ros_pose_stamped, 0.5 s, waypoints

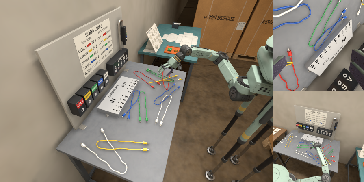R 788 -12 222, 52 40 -75, 38 68 62, 120. Base. Camera 588 977 915, 30 -68 -66, -92 -40 -1
pose: {position: {x: 0.7877, y: -0.0124, z: 0.2218}, orientation: {x: 0.277, y: 0.895, z: 0.286, w: 0.203}}
gripper: {position: 0.1199}
base: {forward: 0.0000, left: 0.0000, turn_left: 0.000}

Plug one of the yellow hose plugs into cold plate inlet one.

pose: {position: {x: 0.7834, y: -0.1940, z: 0.1662}, orientation: {x: 0.664, y: 0.736, z: 0.109, w: 0.074}}
gripper: {position: 0.1200}
